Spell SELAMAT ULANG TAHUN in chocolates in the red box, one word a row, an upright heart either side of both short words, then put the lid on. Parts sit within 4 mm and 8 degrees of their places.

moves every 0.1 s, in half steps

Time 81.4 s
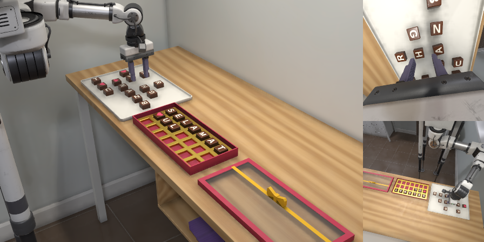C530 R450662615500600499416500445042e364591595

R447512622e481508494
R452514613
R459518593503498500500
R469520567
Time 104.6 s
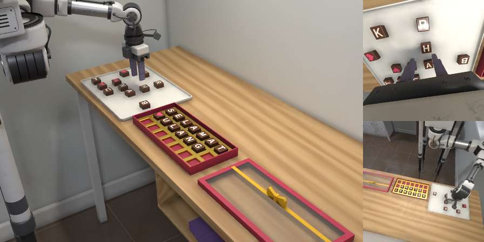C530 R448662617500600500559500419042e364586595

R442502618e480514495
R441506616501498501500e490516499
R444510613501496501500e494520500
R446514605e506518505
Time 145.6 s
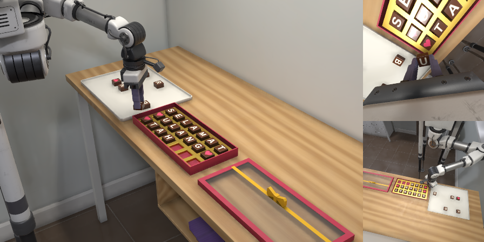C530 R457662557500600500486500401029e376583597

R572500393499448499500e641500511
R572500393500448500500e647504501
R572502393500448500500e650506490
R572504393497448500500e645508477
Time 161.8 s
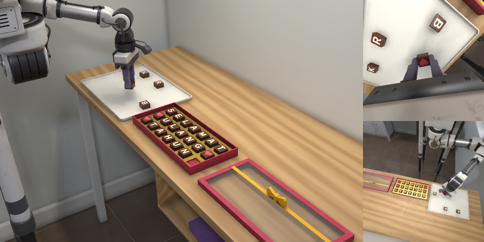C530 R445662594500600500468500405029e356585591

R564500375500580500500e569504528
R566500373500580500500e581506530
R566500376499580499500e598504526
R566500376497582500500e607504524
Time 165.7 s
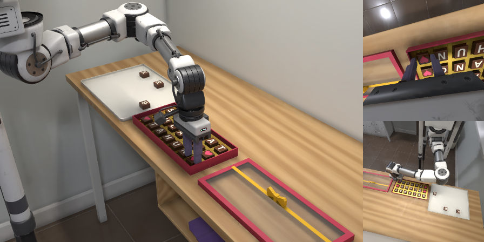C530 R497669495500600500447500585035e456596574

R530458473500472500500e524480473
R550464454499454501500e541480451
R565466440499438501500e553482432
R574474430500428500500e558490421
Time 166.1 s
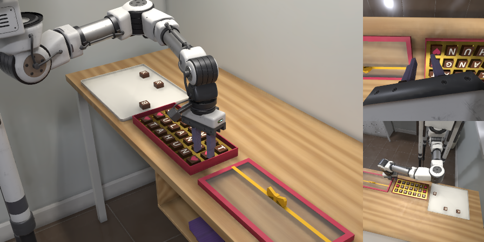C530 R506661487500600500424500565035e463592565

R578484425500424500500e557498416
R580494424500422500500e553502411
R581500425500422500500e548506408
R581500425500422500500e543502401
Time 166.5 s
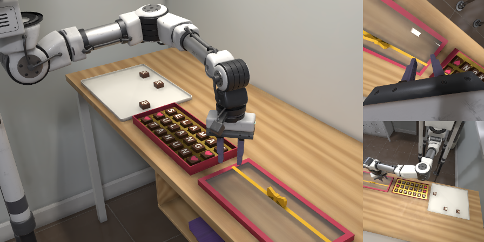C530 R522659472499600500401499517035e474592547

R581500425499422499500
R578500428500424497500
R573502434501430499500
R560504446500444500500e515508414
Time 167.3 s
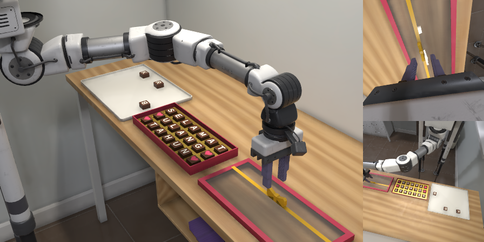C530 R544659452500600500415500448035e482594517

R500500500500500500500
hold
hold
R503512500
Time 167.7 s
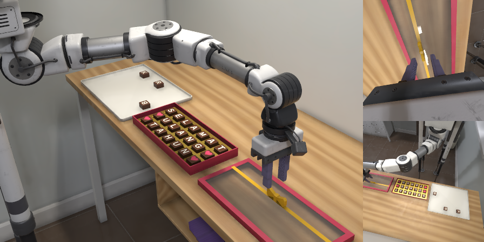C530 R544659452500600500415500447035e482594517

R507524498
R508532497
R508532497
R506534500
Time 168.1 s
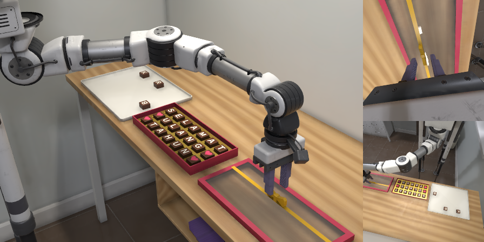C530 R545664451500600500415500448035e483598515

R503536500
R500534500
R500524500500500500473
R500514500
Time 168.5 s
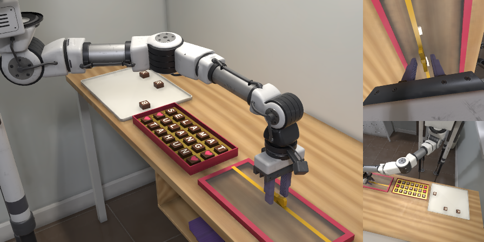C530 R546671451500600500415500448035e483601515

hold
hold
R500500500
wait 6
R500502500
hold
hold
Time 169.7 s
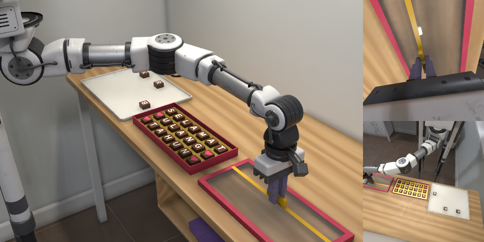C530 R545672451500600500415500448011e483602514

R500490500
R500478500e500482506
R500460500e499474504
R497452503e499472507
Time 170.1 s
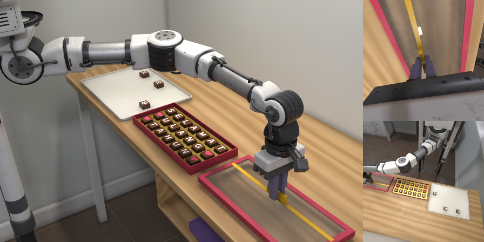C530 R545668451500600500415500448011e483599515

R491452516e497472524
R479460535e494472548
R465472560e488476578
R453484576e481482599
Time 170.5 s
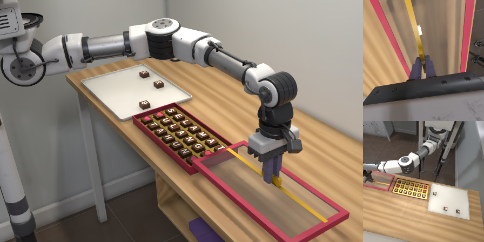C530 R541659457500600500415500448011e481594524

R445494588e472488612
R442498591e465490611
R441502592e457490607
R441502595e451490602
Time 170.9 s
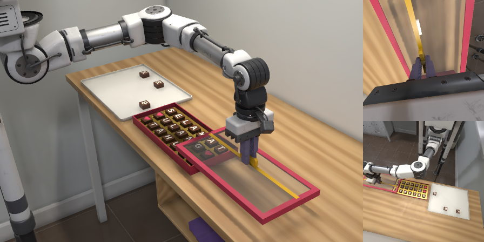C530 R530659475500600500415500448011e475591546

R441500595e448486593
R441498595e442490591
R440500594e437492588
R442500594e431494586
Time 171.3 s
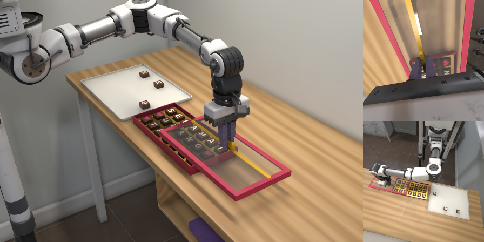C530 R518659495500600500415500448011e463589565

R442500594e427490577
R442500594e423492573
R441502595e416492569
R442504594e411492565
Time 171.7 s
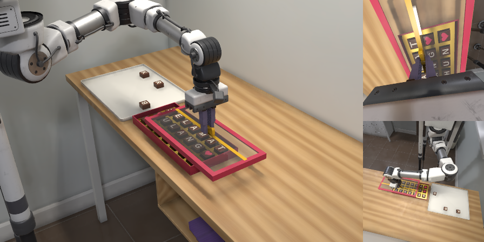C530 R506659514500600500415500448011e447587581

R444508589
R448508582
R458510567
R469510550e447498525
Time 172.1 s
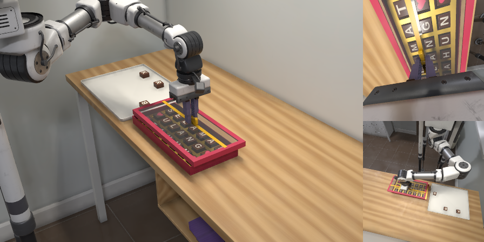C530 R496660530500600500415500448011e431588591

R484510526
R495508509
R500506500
hold
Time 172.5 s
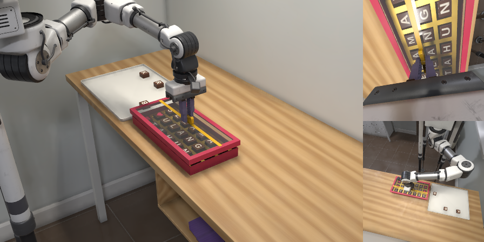C530 R494662534500600500415500448011e427588592

hold
hold
R500502500500498500500
R500504500
R500508500
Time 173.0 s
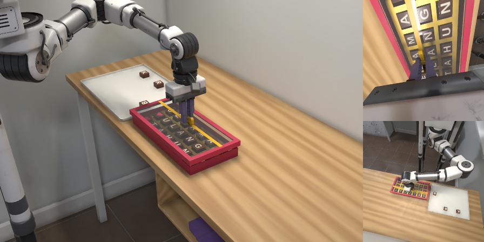C530 R494663534500600500415500447011e427588593

R500510500
R500512500
R500512500
R500512500
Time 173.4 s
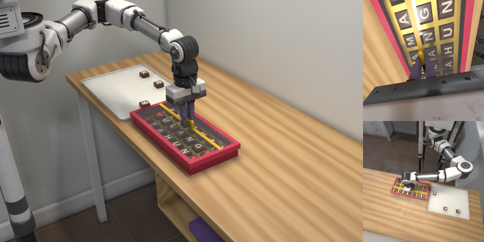C530 R494665534500600500415500447011e428590593

R500512500
R500512500
R500512500
R500510500
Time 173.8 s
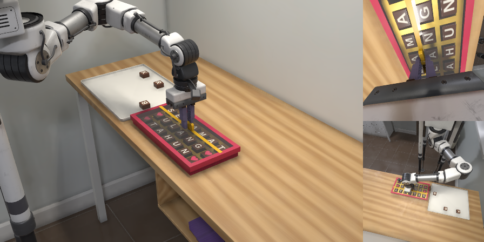C530 R494668534500600500415500447011e428591593

hold
hold
R500502500500500500509
hold
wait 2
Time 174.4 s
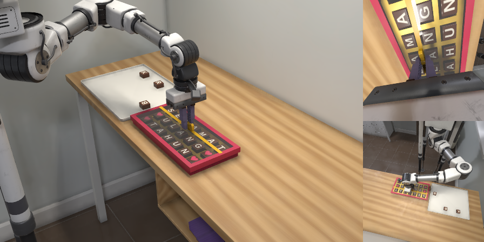C530 R494668534500600500415500447018e428591593

hold
hold
R500498500500500500516
R500486500
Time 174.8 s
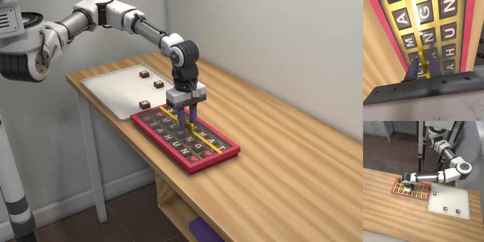C530 R494668534500600500415500447034e428591593

R500470500
R500450500e492470500
R497432500e491462498
R489412498e483452498
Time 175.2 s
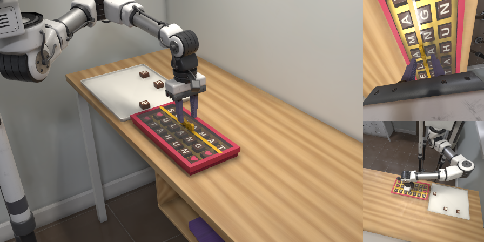C530 R494659534500600500415500447036e427586592

R478402494e476452500
R471406493e472450499
R468420493
R476444494
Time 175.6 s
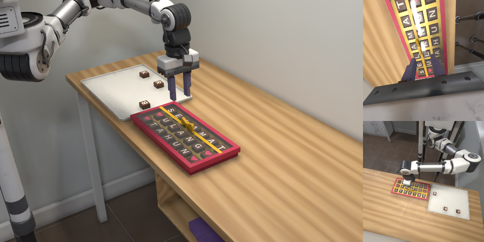C530 R488640532500600500415500447036e421577592

R486464495
R493484499
R497496500
hold
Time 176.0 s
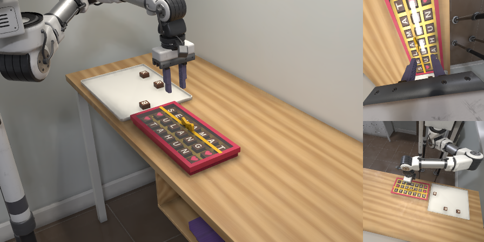C530 R486636532500600500415500447036e420575592

hold
hold
hold
hold
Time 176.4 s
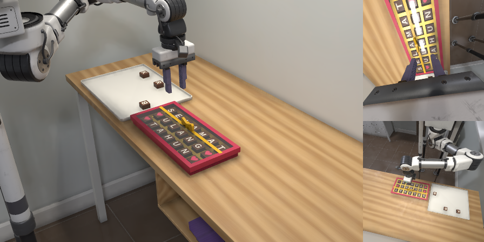C530 R486636532500600500415500447036e420575592

hold
hold
hold
hold
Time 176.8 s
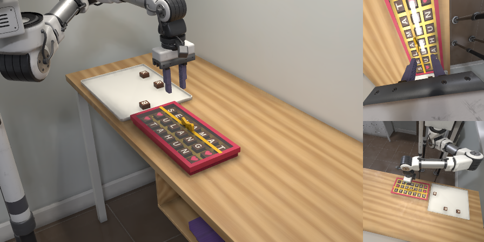C530 R486636532500600500415500447036e420575592

done
